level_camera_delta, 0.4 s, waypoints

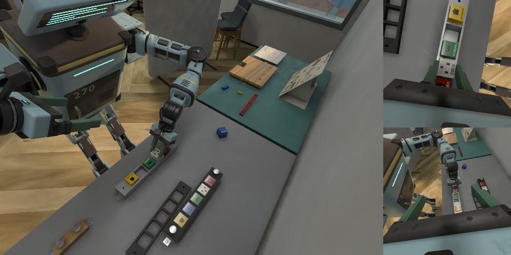R -235 339 333, 46 55 69, 84 -3 -54, 110. L -82 725 498, -28 88 -38, -81 0 59, 38. Base. Camera 805, 8 74 67, 99 -10 0

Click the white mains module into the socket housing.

R500501500 L500532500501500499490 B500500500
